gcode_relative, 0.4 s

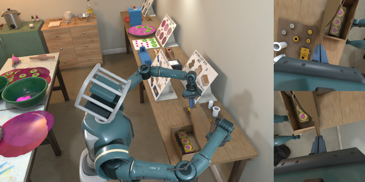R 580 -127 196, -1 26 -97, 100 -1 -1, 2. L 580 195 200, 1 -27 -96, -100 -1 -1, 2. Base. Camera 103 -817 1156, 9 79 -60, 99 -16 -6

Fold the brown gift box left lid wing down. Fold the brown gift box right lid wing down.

T1 G91 G1 X-17.9 Y5.3 Z-1.0 A-0.5 B-0.3 C-20.4 S0.2
T2 G91 G1 X-17.8 Y-4.6 Z-0.1 A0.1 B0.2 C20.4 S0.0
